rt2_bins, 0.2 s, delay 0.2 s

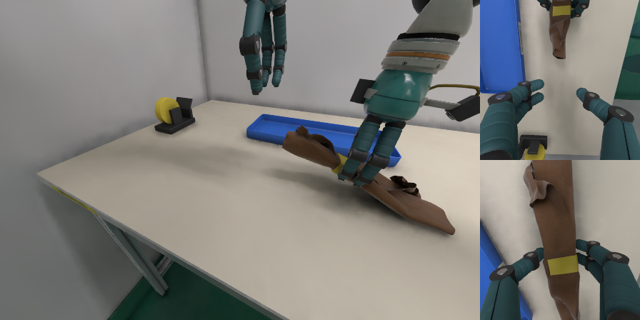R 472 -41 55, -9 7 -99, -99 8 10, 42, tips 0 -30 146, 12 29 147, -12 28 146. L 465 129 183, 1 -8 -100, -100 0 -1, 50, tips 0 34 145, 12 -32 147, -12 -33 147. Base. Head 26 34. Camera 186 38 222, 74 36 -56, 43 -90 0

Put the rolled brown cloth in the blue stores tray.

0 128 128 129 128 128 128 201 128 128 128 128 128 128 128 128 128 128 128 128 128 128 128 153 128 128 128 128 128 128 128 128 128 128 128 128 128 128
